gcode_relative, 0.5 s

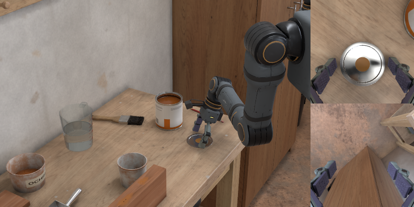R 641 -217 260, 0 0 -100, 0 100 0, 106. L 449 286 10, 3 34 -94, 99 -10 0, 106. Camera -1115 767 1062, 86 -18 -48, -21 -98 -2

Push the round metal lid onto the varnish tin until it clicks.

T1 G91 G1 X0.0 Y0.0 Z0.0 A0.0 B0.0 C0.0 S106.0
T2 G91 G1 X-0.3 Y-0.6 Z-3.3
